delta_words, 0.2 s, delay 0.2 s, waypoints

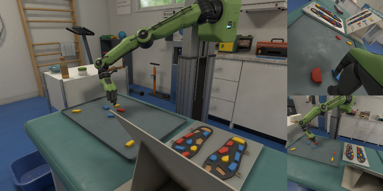R -177 387 902, 1 100 0, 47 -1 -88, 14, tips 15 26 124, 15 67 126, 7 43 74, -10 40 66. Base. Camera 452, -1 36 93, 100 2 0

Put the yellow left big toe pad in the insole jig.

R right 0 tipaway 0t500500500i500500500m500500501r500500499 B527499434
